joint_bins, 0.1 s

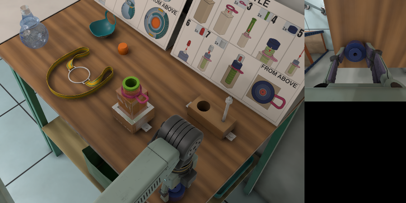R joints 90 96 -83 106 -82 95 -86, 616 -287 25, 0 0 -100, 97 22 0, 54. Torso joints 571. Camera 386 -564 863, 31 51 -80, 86 -52 0

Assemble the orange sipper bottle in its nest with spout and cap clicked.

128 131 132 126 132 131 126 94 128
